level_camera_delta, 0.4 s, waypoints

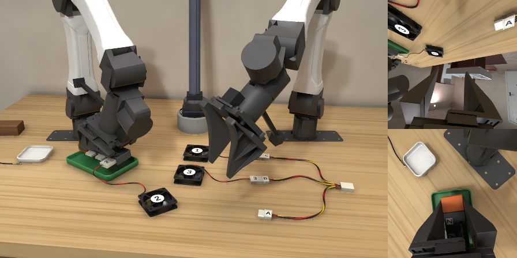R -252 397 813, -37 90 25, 54 -2 84, 44. L 53 345 611, -64 68 -34, 48 1 -88, 60. Camera 1240, 0 41 91, 100 0 0

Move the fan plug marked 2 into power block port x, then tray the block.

R500520503499500501490 L500500500
